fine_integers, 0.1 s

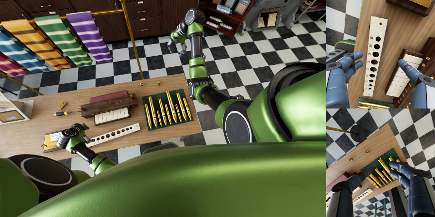R 687 -281 390, -1 0 -100, -55 -84 1, 39, tips 0 -29 145, 12 27 147, -12 27 147. L 378 436 146, -1 0 -100, 99 15 -1, 78, tips 0 48 146, 12 -47 147, -12 -47 147. Base. Head -16 68. Camera 88 -20 1016, 36 -10 -93, -28 -96 0
68729,-28135,38993,30064,-8935,-120,3940,0,-2907,14522,1151,2743,14674,-1152,2743,14674,37766,43575,14633,-20466,-23727,35,7766,0,4799,14589,1151,-4677,14694,-1152,-4677,14694,0,0,0,-2796,11896

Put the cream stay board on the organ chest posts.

68892,-28012,38946,30062,-8920,-124,3997,0,-2931,14526,1152,2809,14679,-1152,2809,14679,37871,43686,14570,-20469,-23736,70,7824,0,4825,14588,1152,-4713,14693,-1151,-4713,14693,-2718,-4263,-457,-2795,11896
